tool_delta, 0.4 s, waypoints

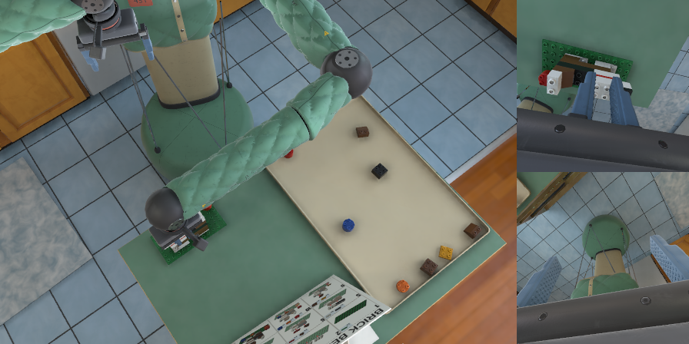R -318 886 660, 0 100 0, -97 0 -22, 110. L -219 1189 350, 0 100 0, -80 0 -60, 19. Camera 1335, -3 91 40, 100 3 0

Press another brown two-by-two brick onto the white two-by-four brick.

R500500500 L601386516500500494528
